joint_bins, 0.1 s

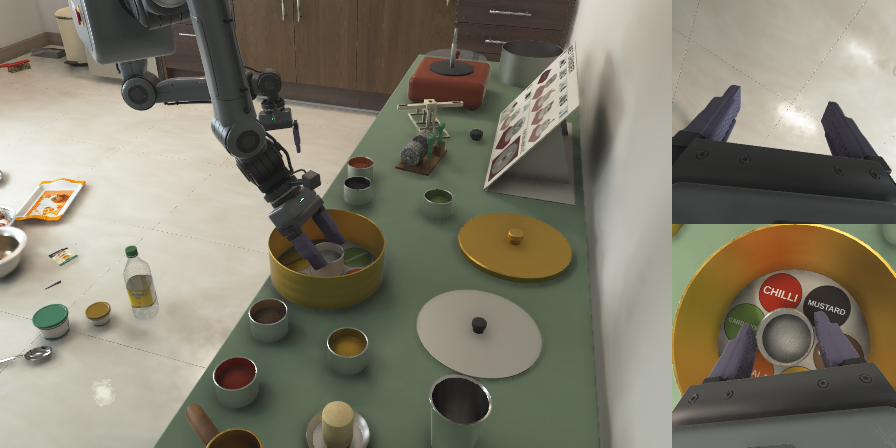R joints 7 117 -91 122 21 -37 -44, 167 -678 724, 36 -54 -76, -83 -55 0, 68. L joints -3 -6 -27 97 3 -91 87, 386 3 581, 5 -16 -99, -89 44 -12, 94. Torso joints 265. Base. Camera -236 -1408 1352, 41 72 -56, 87 -50 0

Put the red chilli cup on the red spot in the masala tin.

128 132 129 131 127 129 129 210 128 128 128 128 128 128 128 255 128 128 128 128
